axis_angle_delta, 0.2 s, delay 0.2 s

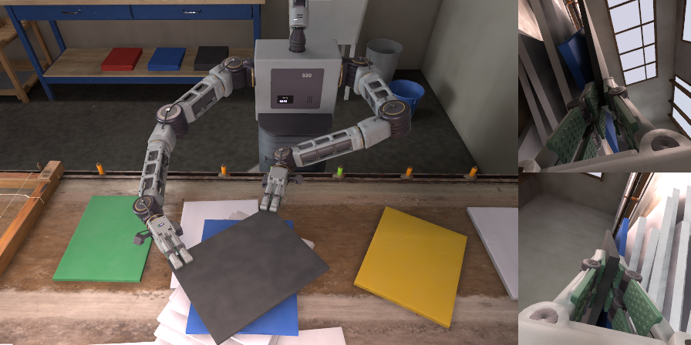R 901 -341 151, 80 60 3, 2 1 -100, 10. L 706 -108 149, 97 -23 2, -2 -1 100, 10. Camera 1432 -109 1000, -72 -3 -69, -3 100 -1

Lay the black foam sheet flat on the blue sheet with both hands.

right position: 0.2 -0.6 -0.9; rotation: -0.03 0.45 -0.89 1.7; gripper: 0.7
left position: -0.2 0.1 -1.0; rotation: -0.06 0.55 0.83 1.0; gripper: 0.7
